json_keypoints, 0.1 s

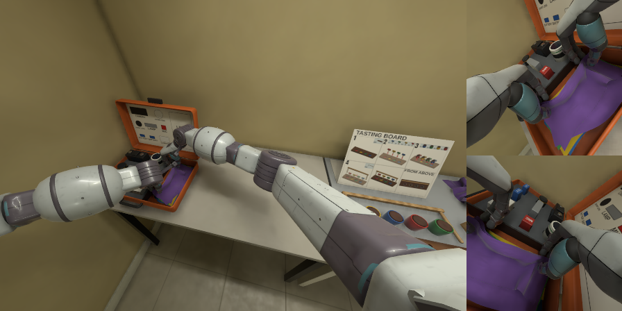R 764 276 859, 0 -1 -100, 37 93 -1, 20, tips 21 38 153, 30 78 155, 6 78 154. L 603 334 864, 0 0 -100, -66 -75 0, 20, tips 21 -38 153, 30 -78 155, 6 -78 155. Base. Head -5 45. Camera 143 -7 1524, 70 -6 -71, -9 -100 0
{"right": {"points": [763.6, 277.7, 978.5, 756.3, 258.0, 858.7, 771.1, 294.7, 858.3], "thumb": [21.5, 38.1, 153.0], "index": [29.7, 78.1, 154.7], "middle": [5.7, 77.9, 154.3]}, "left": {"points": [603.4, 333.6, 984.1, 590.2, 318.8, 864.1, 616.4, 348.6, 864.0], "thumb": [21.5, -37.9, 153.1], "index": [29.8, -77.8, 154.9], "middle": [5.9, -78.2, 154.6]}, "base": [0.0, 0.0, 0.000], "head": [-0.089, 0.786]}

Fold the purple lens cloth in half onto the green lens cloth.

{"right": {"points": [760.4, 274.2, 987.5, 751.6, 250.4, 867.3, 771.8, 299.4, 867.8], "thumb": [21.5, 31.4, 153.0], "index": [29.7, 84.6, 154.8], "middle": [5.7, 84.4, 154.3]}, "left": {"points": [602.3, 332.7, 998.1, 585.8, 314.0, 878.1, 618.8, 351.5, 878.1], "thumb": [21.5, -32.6, 153.0], "index": [29.8, -83.1, 154.9], "middle": [6.0, -82.8, 154.6]}, "base": [0.1, 0.1, 0.000]}
